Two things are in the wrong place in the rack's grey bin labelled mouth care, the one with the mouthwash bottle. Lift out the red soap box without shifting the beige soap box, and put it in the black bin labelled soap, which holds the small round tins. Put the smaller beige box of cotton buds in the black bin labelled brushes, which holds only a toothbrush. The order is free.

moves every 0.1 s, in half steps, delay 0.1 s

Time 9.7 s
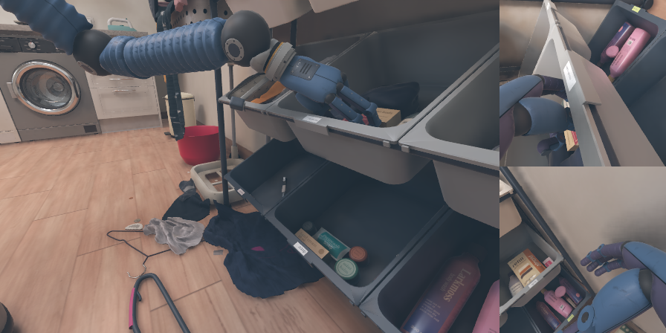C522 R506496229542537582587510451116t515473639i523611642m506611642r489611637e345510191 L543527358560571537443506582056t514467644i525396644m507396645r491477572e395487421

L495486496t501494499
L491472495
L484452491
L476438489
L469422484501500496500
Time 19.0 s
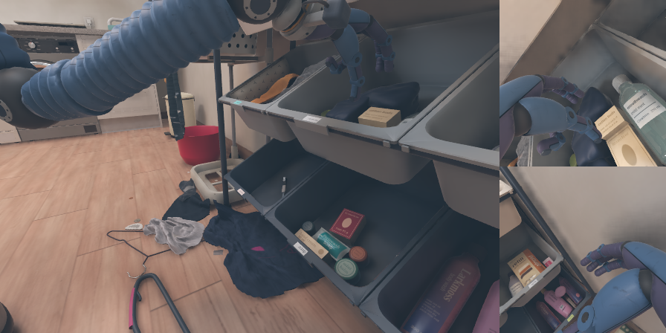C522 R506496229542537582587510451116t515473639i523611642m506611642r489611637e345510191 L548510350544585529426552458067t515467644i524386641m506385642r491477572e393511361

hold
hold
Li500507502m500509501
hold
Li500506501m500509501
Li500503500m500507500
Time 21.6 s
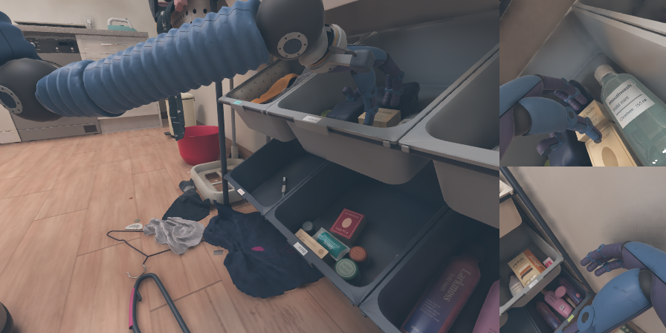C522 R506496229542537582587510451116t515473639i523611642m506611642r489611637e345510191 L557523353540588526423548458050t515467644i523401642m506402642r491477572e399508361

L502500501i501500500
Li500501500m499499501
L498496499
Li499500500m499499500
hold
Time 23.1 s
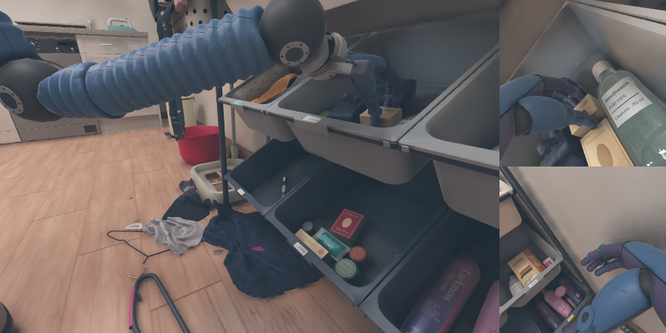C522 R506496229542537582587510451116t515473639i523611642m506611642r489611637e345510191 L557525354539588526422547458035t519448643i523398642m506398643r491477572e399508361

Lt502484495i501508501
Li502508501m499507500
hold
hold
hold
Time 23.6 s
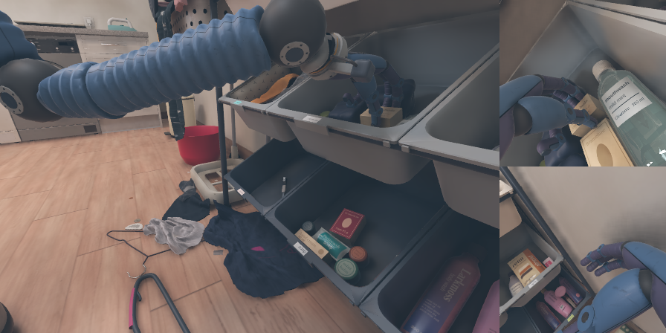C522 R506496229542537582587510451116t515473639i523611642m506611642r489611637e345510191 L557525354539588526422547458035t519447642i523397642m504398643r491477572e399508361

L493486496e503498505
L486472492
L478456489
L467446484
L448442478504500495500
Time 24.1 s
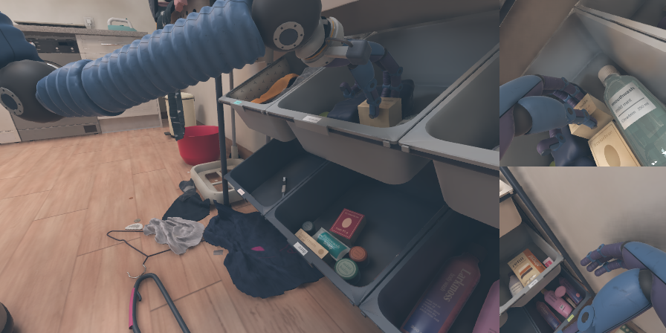C522 R506496229542537582587510451116t515473639i523611642m506611642r489611637e345510191 L554519352539588526422547458035t519447642i523397642m504398643r491477572e398508362

L431444473505500489500
L413452469510500482500e436530526
L402458470513500479500e424532537
L393472474513502477500e411534531
L389484479511502478500e400534526
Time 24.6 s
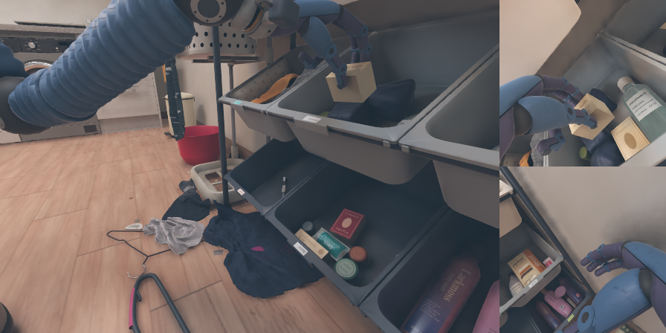C522 R506496229542537583587510451116t515473639i523611642m506611642r489611637e345510191 L533506345551580532430560462035t519447642i523397642m504398643r491477572e383515366

L389502493510500480500e395530531
L390518504510500482500e389524535
L393534514507502485500e385518540
L396542520506502487500e387512543
L400546526506500487500e390504544
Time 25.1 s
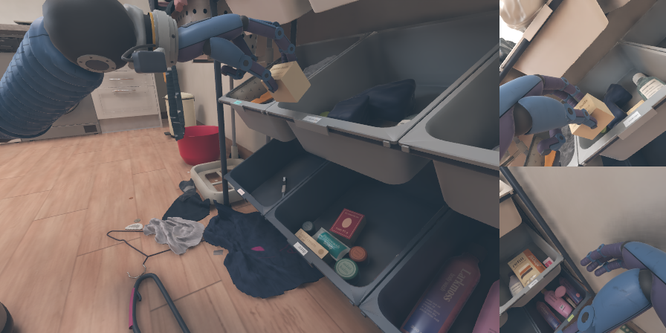C522 R506496229542537583587510451116t515473639i523611642m506611642r489611637e345510191 L505510345564568536440574468035t519447642i523397642m504398643r491477572e354522375

L407550532503500489500e396498546
L423554548e410490550
L441562564e426486551
L467562576499500502500e451484550
L488566582498498506500e473484548
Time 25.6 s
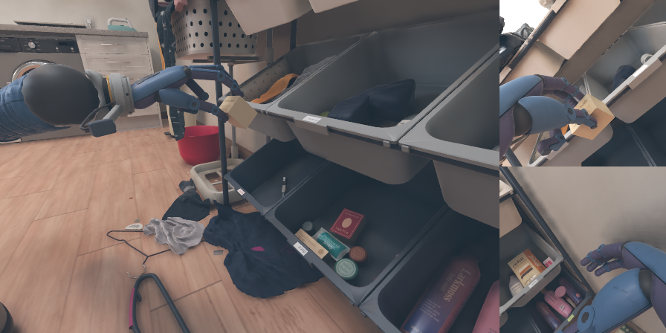C522 R506496229542537582587510451116t515473639i523611642m506611642r489611637e345510191 L485525358568563537445578470035t519447642i523397642m504398643r491477572e328521388

L503564587497498510500e490484545
L509560588497498511500e499482544
L511562589497498511500
L511560589497498511500
L510562585497500511500e507484540
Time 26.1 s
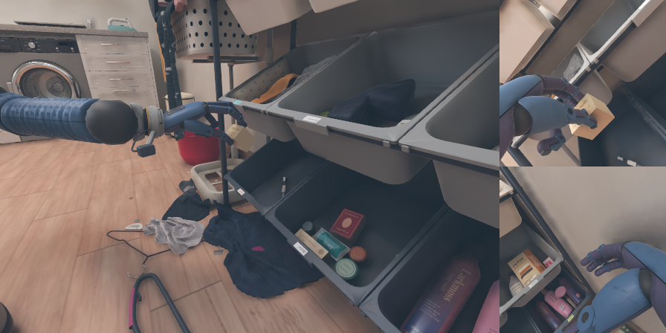C522 R506496229542537582587510451116t515473639i523611642m506611642r489611637e345509191 L486543381562570536439572467035t519447642i523397642m504398643r491477572e324516401

L512560585495500511500e512484541
L515562582495498511500e517486532
L517562574495498511500e523488526
L521564567494500513500
L525566562494500513500
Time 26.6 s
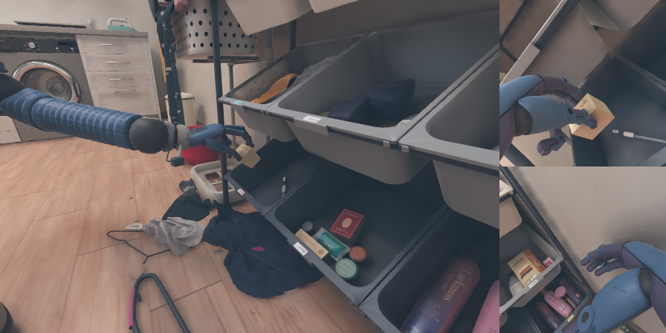C522 R506496229542537582587510451116t515473639i523611642m506611642r489611637e345510191 L489562403554578533432563463035t519447642i523397642m504398643r491477572e327512410

L529566555494500513500
L531566549494498513500e552494508
L534566546493498515500e558494507
L533566542492500514500e560496504
L531560535493500510500e554498495
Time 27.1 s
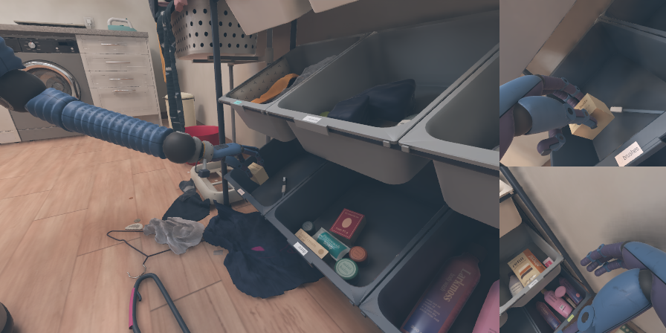C522 R506496229542537582587510451116t515473639i523611642m506611642r489611637e345510191 L498582416543586528424551459035t519447642i523397642m504398643r491477572e339511414

L527550529496500507500e549500490
L519538518e538502484
L515530513499500502500
L515524507
L512524508
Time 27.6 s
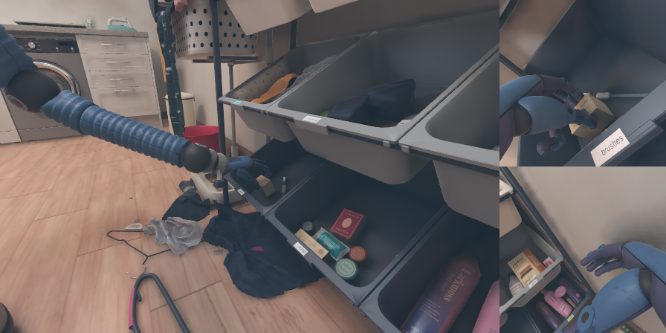C522 R506496229542537582587510451116t515473639i523611642m506611642r489611637e345510191 L504595422539589525422546458035t519447642i523397642m504398643r491477572e350511412

L511520505
L509514505
L504506501
hold
hold
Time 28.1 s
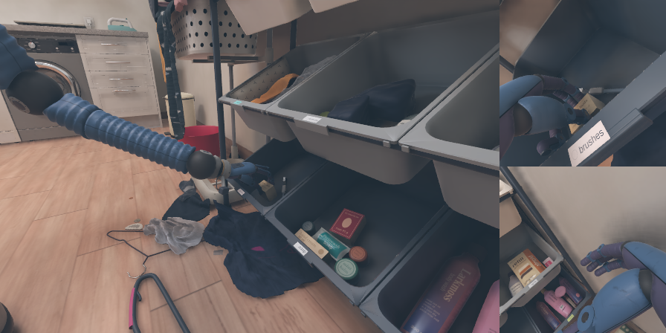C522 R506496229542537582587510451116t515473639i523611642m506611642r489611637e345510191 L506600424539589525422546458035t519447642i523397642m504398643r491477572e355512408

hold
hold
hold
L502494501
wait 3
Lt497509501i500493498m500493499
Lt497513501
Lt497515501i499493498m499493499
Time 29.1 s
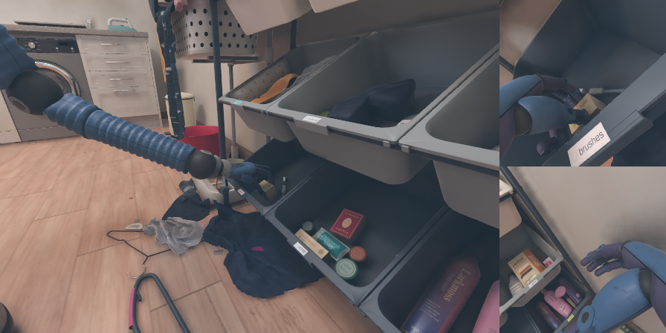C522 R506496229542537582587510451116t515473639i523611642m506611642r489611637e345510191 L506600424539589525422546458037t519448642i524396642m504397643r491477572e355512408

Lt499504501i499497500m500494500
Lt501495500i500500501m500496500
Lt501492499
Lt502489499i501500501m500498501
Lt502489498i500499500
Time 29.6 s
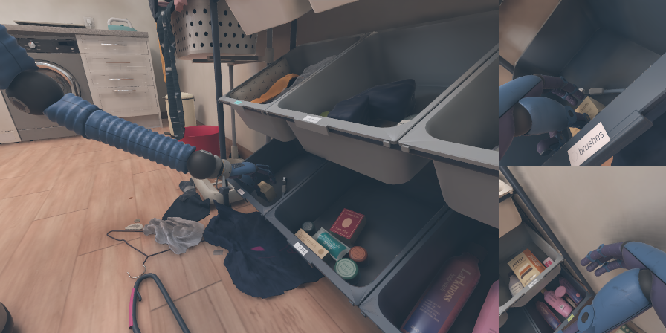C522 R506496229542537582587510451116t515473639i523611642m506611642r489611637e345510191 L506600424539589525422546458052t517455643i523390641m504387642r491477572e355512408

Lt502490498i500498500
Lt500501500i500498500
Lt499506501i500498500
Lt498510502i500498500
Lt499505501
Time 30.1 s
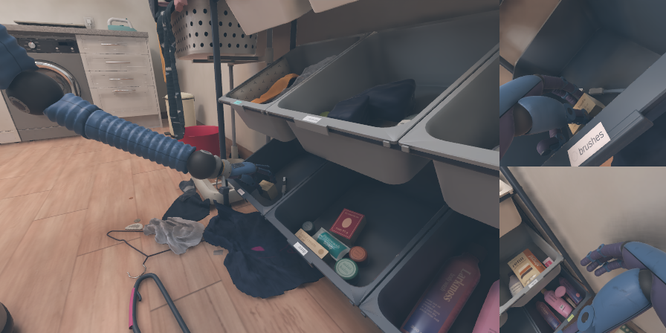C522 R506496229542537582587510451116t515473639i523611642m506611642r489611637e345510191 L506600424539589525422546458047t518448642i523387641m504386643r491477572e355512408

Lt500501500
Lm501500500
Lt500499500
hold
L496492499
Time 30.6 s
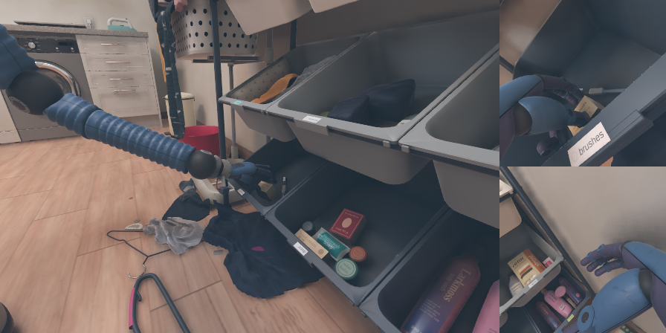C522 R506496229542537582587510451116t515473639i523611642m506611642r489611637e345510191 L506600424539589525422546458053t517453643i523385641m505386643r491477572e355512408

L493482496
L487470494
L480456490
L472446487e466490529
L470440482e463488531
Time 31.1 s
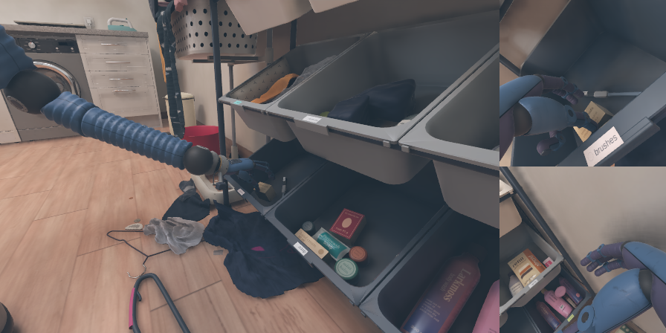C522 R506496229542537582587510451116t515473639i523611642m506611642r489611637e345510191 L503595422539589525422546458052t517453643i523385641m505386643r491477572e351511410

L465440477501500498500m501499499e458492523
L459440469502500494500e450498512
L454442459505500491500t500501500e445504502
L447448446507500490500
L441456440508500488500
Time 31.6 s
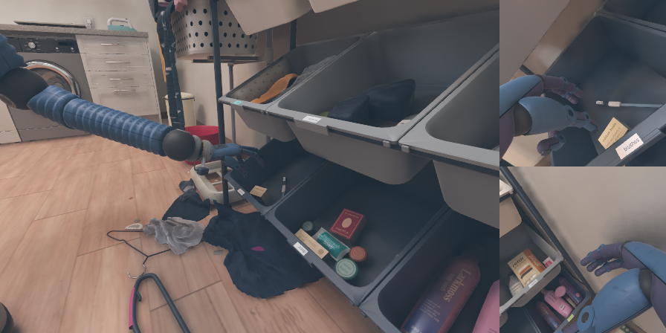C522 R506496229542537582587510451116t515473639i523611642m506611642r489611637e345510191 L494580415542587527424550459053t517453643i523385641m506385642r491477572e337509416

L441462438508502486500
L447468442508502486500e443514468
L455474449506500487500e454510473
L465478462505500489500
L477486474504500493500
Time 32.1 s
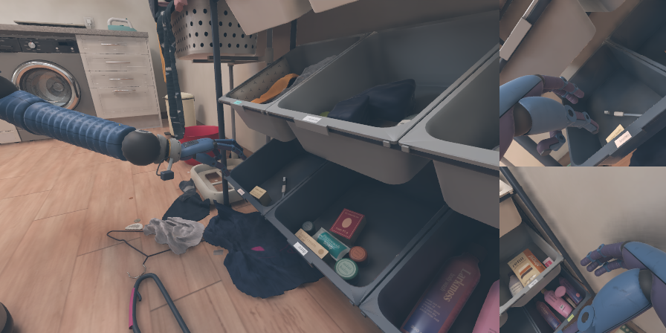C522 R506496229542537582587510451116t515473639i523611642m506611642r489611637e345510191 L480570400552579532430561463054t517454643i523386641m506385642r491477572e321513409

L488490484
L494494492501500498500
hold
hold
hold
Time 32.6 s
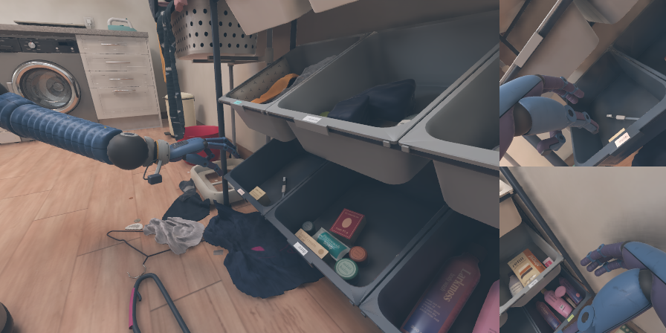C522 R506496229542537582587510451116t515473639i523611642m506611642r489611637e345510191 L477568396555577533432564464054t517454643i523386641m506385642r491477572e317513407

hold
hold
hold
hold
hold
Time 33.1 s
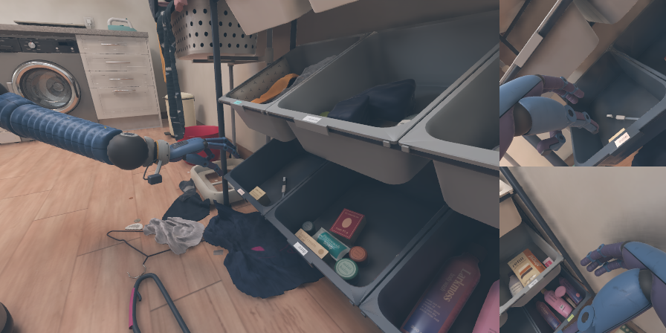C522 R506496229542537582587510451116t515473639i523611642m506611642r489611637e345510191 L477568396555577533432564464054t517454643i523386641m506385642r491477572e317513407

hold
hold
hold
hold
hold
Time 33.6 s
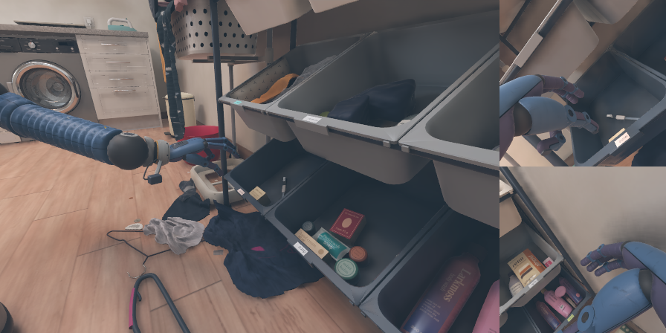C522 R506496229542537582587510451116t515473639i523611642m506611642r489611637e345510191 L477568396555577533432564464054t517454643i523386641m506385642r491477572e317513407

done
